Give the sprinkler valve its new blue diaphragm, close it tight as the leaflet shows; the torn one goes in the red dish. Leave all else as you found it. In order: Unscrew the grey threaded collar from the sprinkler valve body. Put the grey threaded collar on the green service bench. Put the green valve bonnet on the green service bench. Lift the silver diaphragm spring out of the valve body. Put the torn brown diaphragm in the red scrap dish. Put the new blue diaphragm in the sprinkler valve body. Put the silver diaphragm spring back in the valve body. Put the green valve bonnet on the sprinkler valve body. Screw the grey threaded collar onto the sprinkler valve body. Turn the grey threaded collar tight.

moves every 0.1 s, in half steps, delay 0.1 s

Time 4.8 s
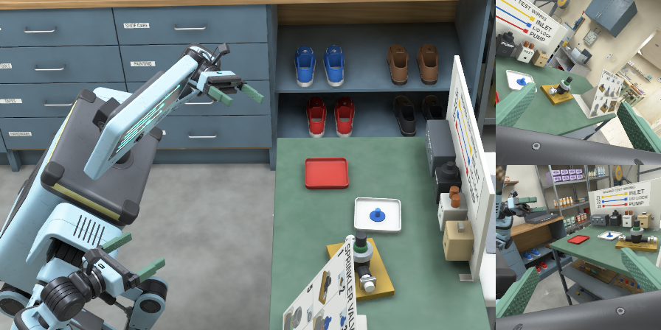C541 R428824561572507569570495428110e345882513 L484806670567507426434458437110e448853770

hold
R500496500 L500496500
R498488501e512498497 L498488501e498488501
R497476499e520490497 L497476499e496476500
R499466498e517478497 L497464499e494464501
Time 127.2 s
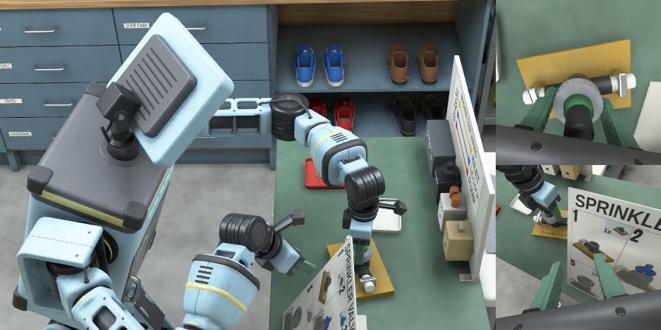C541 R513814539552578535556501417042e449801457 L551858584500600499471500404058e511804650

L500500500500494500500
hold
hold
hold
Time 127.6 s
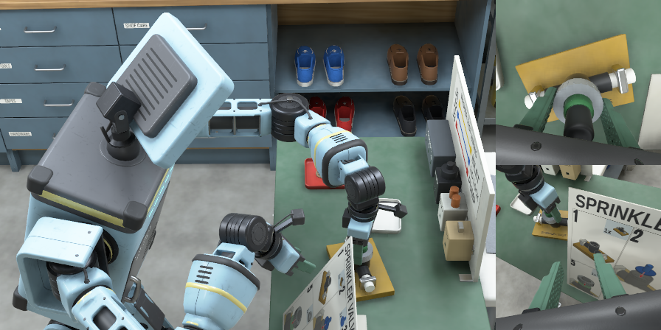C541 R513814539552578535556501417042e449801457 L551858584500600500469500405058e511805650

hold
L500500500500496500518
hold
hold
hold
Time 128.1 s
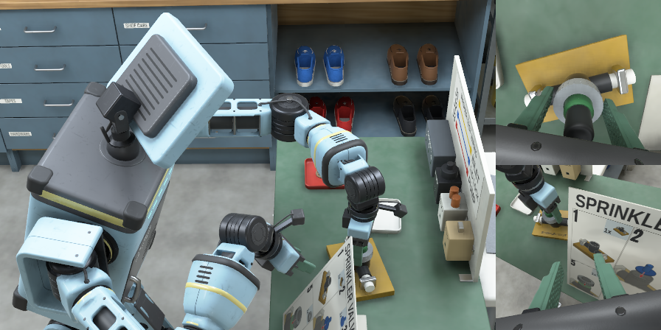C541 R513815539552578535556501417042e449801457 L550858584500600500470500405076e511805650

L500496500
L500476500
L500450500
L500432500
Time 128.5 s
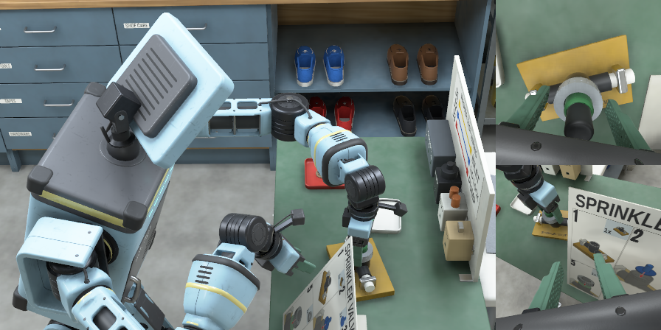C541 R513815539552578535556501417042e449801457 L551855583500600500471500404076e511802650

L500428504498500499500e500460504
L505438527495502491500
L510458556494502481500
L517480579491504473500
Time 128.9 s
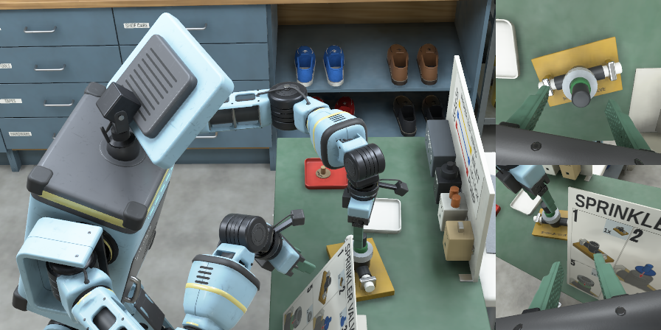C541 R513815539552578536556501417042e449801457 L551841587505600497470499405076e510796658

L518496591489504468500
L519502594487504467500
L519502594489506468500e453510615
L519502594489506468500e444510609
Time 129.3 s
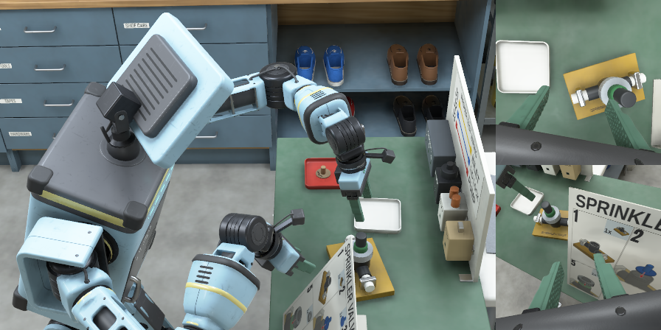C541 R513815539552578536556501417042e449801457 L555839607529595488466499406076e502798684

L517502593487504467500e432514607
L517500593487504467500
L516498590489506468500
L510502574492504476500
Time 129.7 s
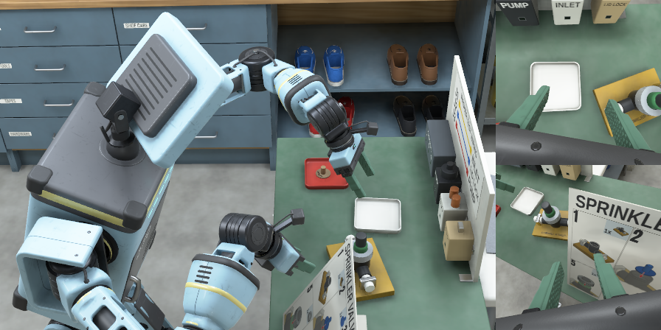C541 R513814539552578536556501417042e448801457 L558840627550584479462499407076e487801705

L509498554494502481500
L506500528496502489500
hold
hold
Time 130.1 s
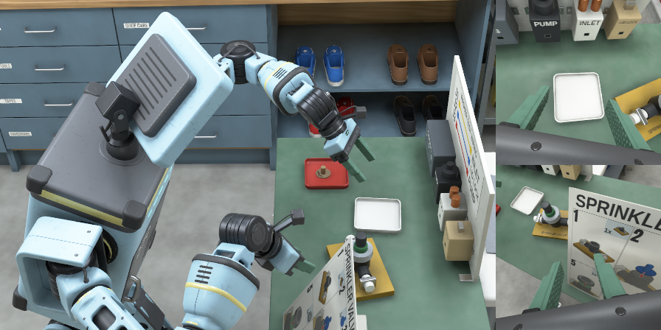C541 R513815539552578535556501417042e448801457 L560840637559576474460500408076e480802711

hold
L500500500
hold
hold
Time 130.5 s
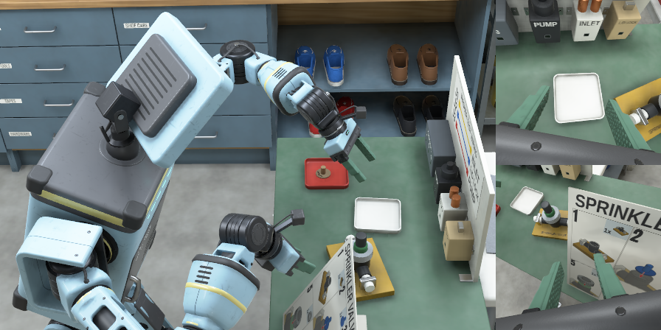C541 R513815539552578535556501417042e448801457 L560840637559576474460500408076e480802711

hold
hold
hold
hold
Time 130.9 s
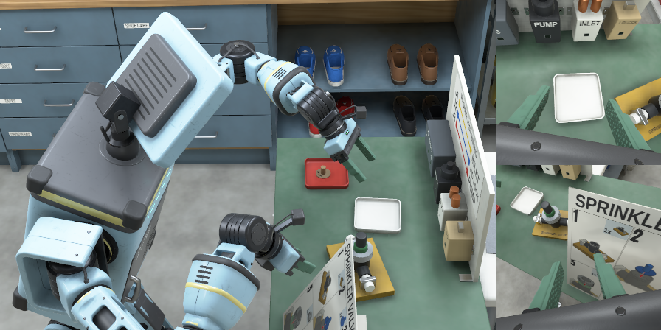C541 R513815539552578535556501417042e448801457 L560840637559576474460500408076e480802711

hold
hold
hold
hold
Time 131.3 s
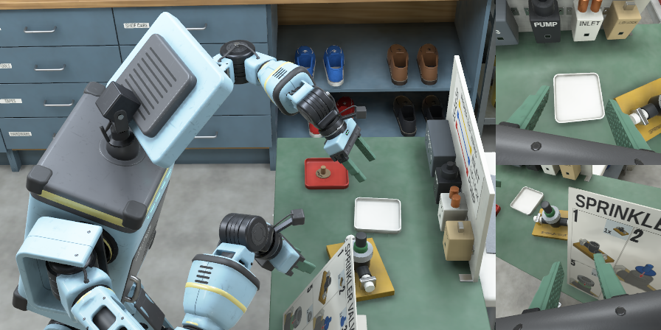C541 R513815539552578535556501417042e448801457 L560840637559576474460500408076e480802711

done
